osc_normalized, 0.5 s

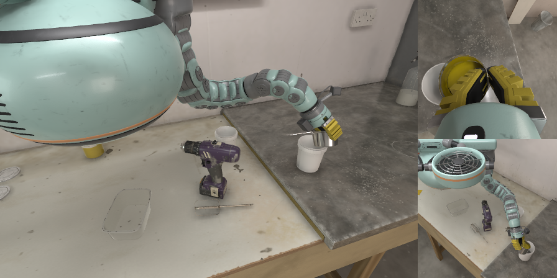R 439 -426 194, 21 -65 -73, -73 -60 32, 1. Camera -262 -395 575, 73 43 -54, 48 -88 -5

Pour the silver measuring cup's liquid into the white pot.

[0.062, 0.045, 0.038, -0.295, 0.356, -0.002, 0.99]
